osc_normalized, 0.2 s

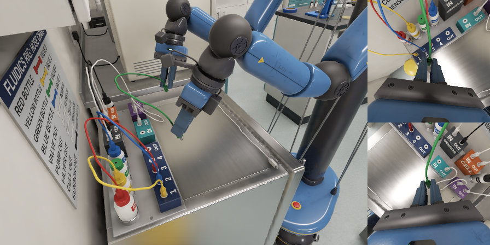R 652 -59 184, 35 26 -90, 82 -54 16, 13. L 690 185 196, 45 -13 -88, -66 -72 -23, 13. Base. Camera 795 562 517, -23 -75 -62, -94 34 -7

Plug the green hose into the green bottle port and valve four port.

[0.117, 0.103, 0.043, 0.183, -0.075, -0.073, 0.99, 0.223, -0.065, 0.063, -0.161, -0.113, 0.112, 1.00, 0.000, 0.000, 0.000]
